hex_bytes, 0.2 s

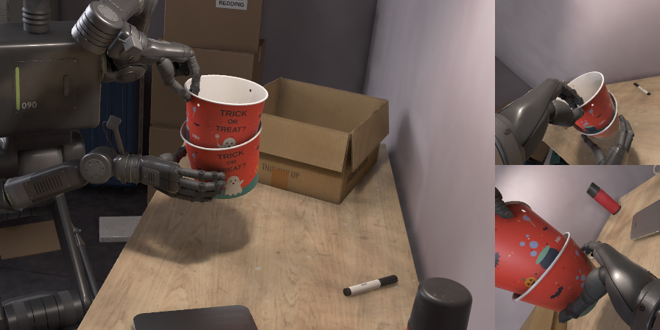R -41 540 1286, 85 -7 52, 52 8 -85, 96, tips 15 -27 114, 21 120 115, 4 121 116, -13 121 112, -29 118 91. L -81 384 1251, 40 90 17, -77 43 -47, 0, tips 15 -41 123, 24 -50 124, 6 -50 125, -10 -43 56, -22 -41 51. Camera 1556, 3 39 92, 100 -9 0

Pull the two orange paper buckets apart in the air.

800800800800800800000800800800800800800800800800800800800800800800800800800800800800FFF800800800800800800800800800800800800800800800
